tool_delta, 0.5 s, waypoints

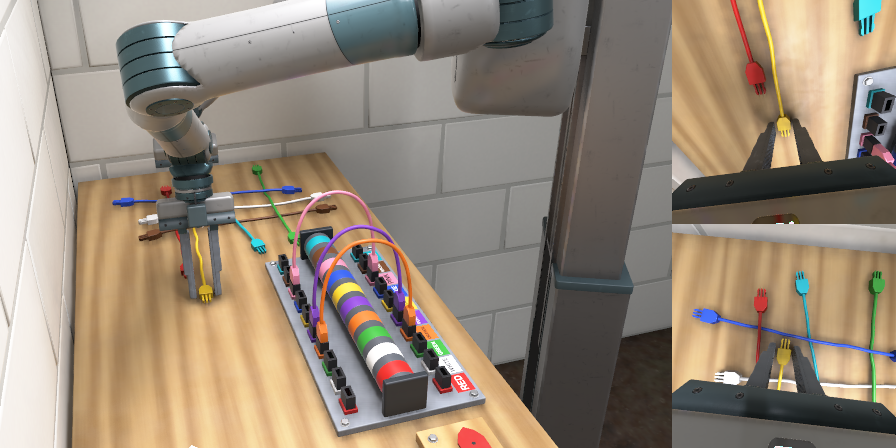R -327 691 1443, -7 95 31, 98 0 22, 32. L -238 693 1079, 6 97 -25, 97 0 24, 32. Base. Camera 710, 0 46 89, 100 1 0

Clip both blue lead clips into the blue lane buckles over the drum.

R499500501500500500468 L501500500500500500468 B500500500
